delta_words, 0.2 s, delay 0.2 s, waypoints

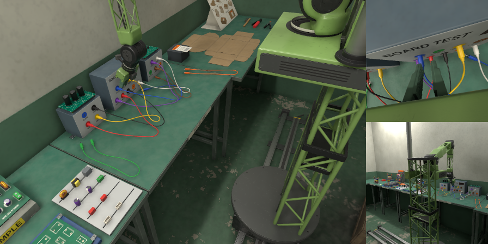R -343 665 1068, -44 86 25, 48 0 88, 19. Base. Camera 790, -3 65 76, 100 5 0

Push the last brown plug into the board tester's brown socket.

R right 60 away 60 ccw 1 tipright 1 open 2 B500501500
